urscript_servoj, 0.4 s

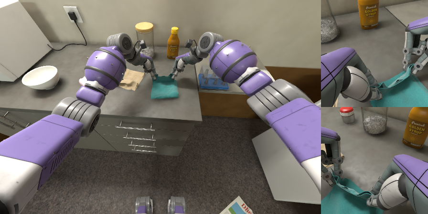R joints 82 23 -52 60 74 -67 22, 623 -65 948, -32 44 -84, 94 24 -23, 0, tips 15 39 125, 17 52 126, 7 45 63, -10 43 55. L joints 72 9 -26 65 47 -79 23, 616 28 949, -30 -44 -84, -95 20 24, 0, tips 14 -38 126, 17 -51 126, 6 -45 63, -10 -43 56. Torso joints 471. Base. Head 0 54. Camera 140 0 1349, 58 0 -81, 0 -100 0
servoj([1.4378, 0.3985, -0.9096, 1.0427, 1.2953, -1.1628, 0.3783]) # right
rq_move(255) # right
set_thumb([0.015, 0.039, 0.125]) # right
set_index([0.017, 0.052, 0.126]) # right
set_middle([0.007, 0.045, 0.063]) # right
set_ring([-0.010, 0.043, 0.055]) # right
servoj([1.2529, 0.1627, -0.4516, 1.1292, 0.8167, -1.3868, 0.3967]) # left
rq_move(255) # left
set_thumb([0.014, -0.038, 0.126]) # left
set_index([0.017, -0.051, 0.126]) # left
set_middle([0.006, -0.045, 0.063]) # left
set_ring([-0.010, -0.043, 0.056]) # left
set_torso([0.471])
set_base([0.000, 0.000, 0.0000])
set_head([-0.0007, 0.9504])

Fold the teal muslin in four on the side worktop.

servoj([1.4474, 0.3591, -0.9124, 0.9330, 1.3185, -1.1991, 0.3406]) # right
set_thumb([0.017, 0.063, 0.116]) # right
set_index([0.020, 0.029, 0.116]) # right
set_ring([-0.010, 0.043, 0.056]) # right
servoj([1.2900, 0.1320, -0.4528, 0.9907, 0.8360, -1.3864, 0.3614]) # left
set_thumb([0.018, -0.064, 0.116]) # left
set_index([0.021, -0.029, 0.116]) # left
set_base([0.000, 0.000, 0.0001])
set_head([-0.0011, 0.9493])
